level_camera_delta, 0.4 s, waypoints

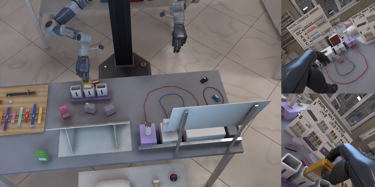R -332 1320 988, -13 95 -27, 12 -25 -96, 22, tips 15 25 125, 23 62 126, 6 63 125, -10 42 56, -22 42 51. L 194 1247 1165, -11 94 -32, -12 30 95, 62, tips 15 -8 124, 24 -85 126, 6 -85 125, -10 -40 66, -22 -39 60. Base. Camera 1520, -1 83 56, 100 1 0

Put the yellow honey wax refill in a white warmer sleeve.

R500543500501499500486t502519495i499490497m499493497r500500500l500500500 L500500500500500499501t500501500i500500500m500500500r500500500l500500500
